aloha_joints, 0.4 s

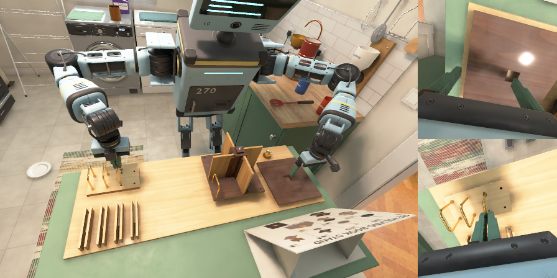R joints 112 88 -97 121 86 -83 -145, 368 -445 120, 0 0 -100, 4 100 0, 5. L joints 127 52 -125 100 -85 65 -136, 497 328 72, 0 0 -100, -1 -100 0, 104. Torso joints 437. Base. Camera 880 -308 749, -66 27 -70, 25 96 13
[2.216, 0.915, -2.185, 1.744, -1.489, 1.131, -2.382, 0.94, 1.949, 1.539, -1.687, 2.104, 1.494, -1.447, -2.533, 0.04, 0.437, 0.000, 0.000, 0.000]

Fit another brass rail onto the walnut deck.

[2.216, 0.915, -2.186, 1.744, -1.489, 1.131, -2.382, 0.94, 1.973, 1.478, -1.622, 2.206, 1.534, -1.527, -2.074, 0.00, 0.437, 0.000, 0.000, 0.000]
